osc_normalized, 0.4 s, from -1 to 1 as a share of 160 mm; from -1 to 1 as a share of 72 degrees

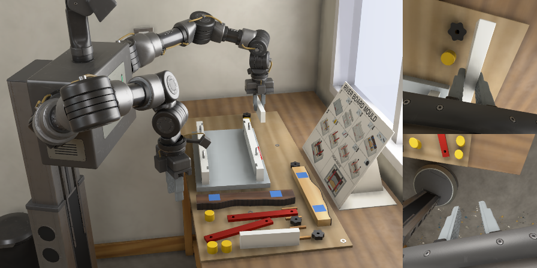R 396 -289 1135, 0 0 -100, 65 -76 0, 34. L 492 641 963, 0 0 -100, 95 32 0, 19. Base. Camera 751 -1427 1904, -21 87 -45, 97 22 -4

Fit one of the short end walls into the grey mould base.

[0.000, 0.000, 0.000, 0.000, 0.000, 0.000, 0.38, 0.000, 0.000, 0.000, 0.000, 0.000, 0.000, 1.00, -0.001, 0.000, 0.017]
